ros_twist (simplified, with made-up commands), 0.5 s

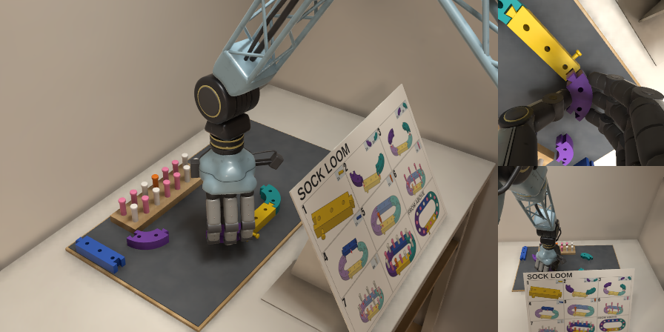R 713 -162 56, -4 6 -100, -70 71 7, 25, tips 0 -23 175, 30 18 177, 0 24 179, -30 18 177. Base. Camera 205 522 823, 45 -67 -59, -82 -57 2

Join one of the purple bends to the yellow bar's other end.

twist: {linear: {x: -0.001, y: -0.002, z: -0.004}, angular: {x: 0.00, y: 0.00, z: 0.00}}
gripper: {position: 0.010}
thumb: {thumb_x: 0.000, thumb_y: -0.003, thumb_z: 0.001}
index: {index_x: 0.000, index_y: 0.000, index_z: 0.000}
middle: {middle_x: 0.000, middle_y: 0.000, middle_z: 0.000}
ring: {ring_x: 0.000, ring_y: 0.000, ring_z: 0.000}
cmd_vel: {linear: {x: 0.000, y: 0.000}, angular: {z: 0.000}}
